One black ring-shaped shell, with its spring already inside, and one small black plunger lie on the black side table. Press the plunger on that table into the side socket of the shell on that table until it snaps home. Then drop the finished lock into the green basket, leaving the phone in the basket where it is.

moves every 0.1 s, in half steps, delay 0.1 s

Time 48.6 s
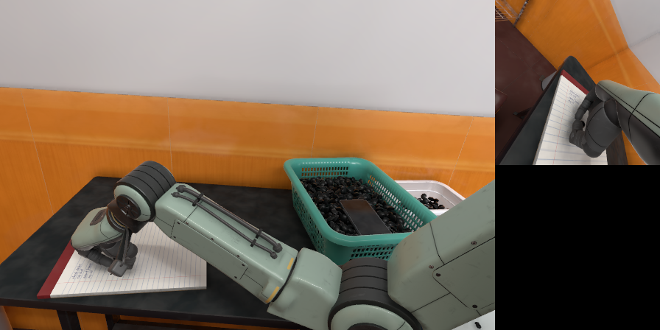C525 R439610370507594533403500523000t522544629i525564631m508553578r487551570e542576318

Rm500500503r500499502
R500500500r500499502
Rt500503499m500500502r500500502
hold
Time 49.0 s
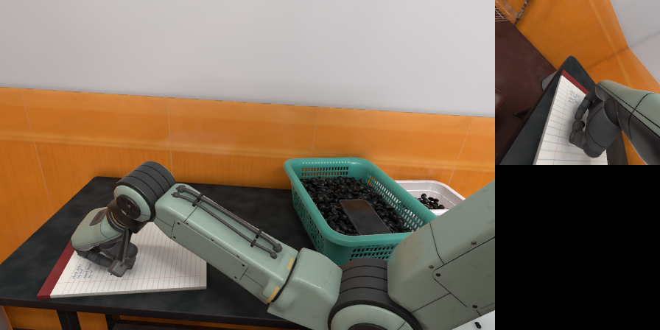C525 R439610370507594533403500523000t522544629i525564631m508553581r487550572e542576318

hold
hold
R499500502
hold
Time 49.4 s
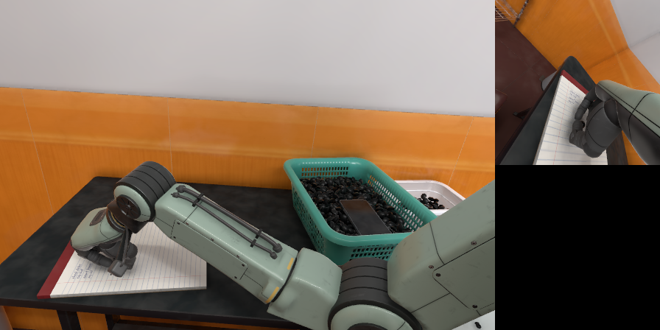C525 R439610370507594533403500523000t522544629i525564631m508553582r487550572e542575318

hold
hold
R500500503
hold
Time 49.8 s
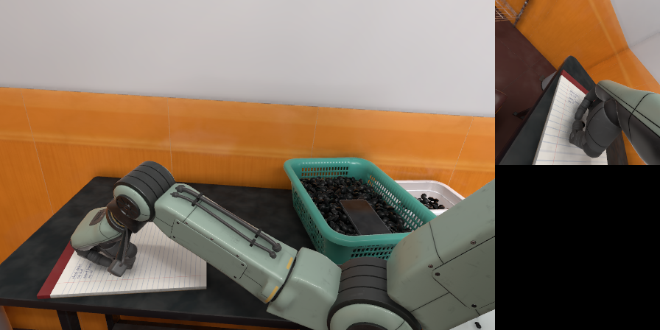C525 R439610371507594533403500523000t522544629i525564631m508553582r487550572e542575318

hold
hold
hold
hold
